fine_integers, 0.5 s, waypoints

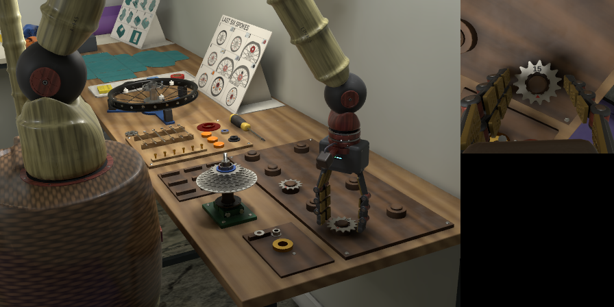R 572 -144 840, -1 0 -100, 59 -81 -1, 74. Camera -1 -1190 1487, 28 88 -38, 94 -32 -6
57167,-14430,84024,-29810,-9699,90,7435

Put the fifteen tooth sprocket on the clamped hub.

57206,-14434,84009,-29809,-9701,94,5836
